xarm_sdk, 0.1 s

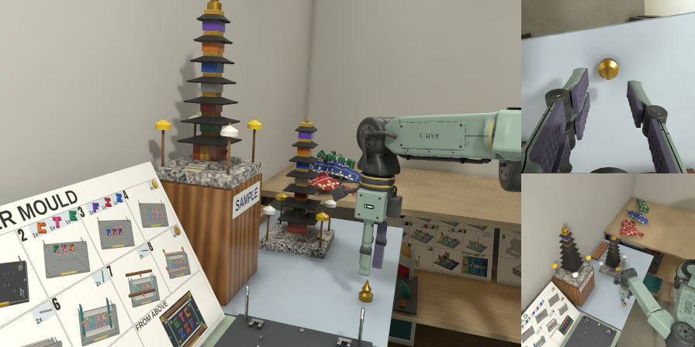R 488 176 79, 0 0 -100, 1 100 0, 38. Base. Camera 300 1048 427, 43 -88 -21, -89 -45 5
arm.set_servo_cartesian([488.1, 176.2, 78.9, -179.9, 0.2, 179.6])
arm.set_gripper_position(272)
base.move(0.0, 0.0, 0.0)

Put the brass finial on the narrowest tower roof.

arm.set_servo_cartesian([486.4, 176.6, 70.9, -179.9, 0.2, 179.8])
base.move(0.1, 0.0, 0.0)
